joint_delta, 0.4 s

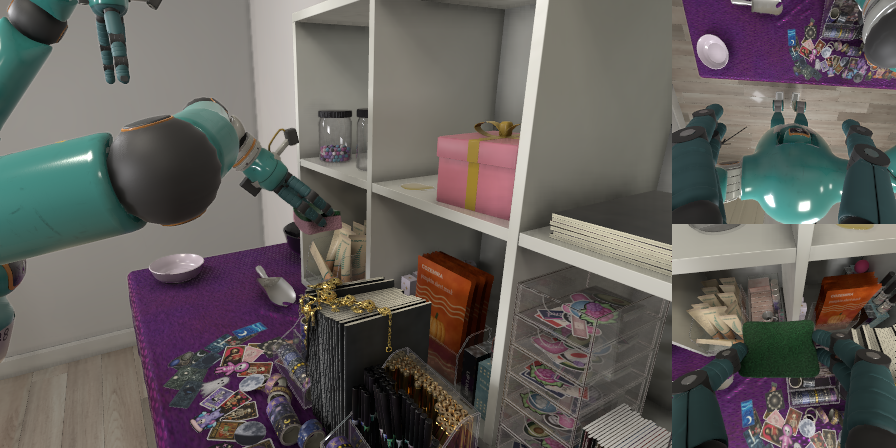R joints 116 55 -73 105 -124 85 -9, 637 -98 1050, 73 -6 -68, -8 -100 1, 73, tips 0 -50 145, 12 39 147, -12 42 147. L joints 164 53 -88 81 -40 111 -20, 366 62 1281, 0 0 -100, 0 -100 0, 126, tips 0 75 145, 12 -74 147, -12 -74 147. Torso joints 413. Camera 315 -761 1258, 46 83 -31, 87 -49 -1

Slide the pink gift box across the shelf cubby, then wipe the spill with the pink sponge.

R533599548488578493383484t500503500i500498500m500498500
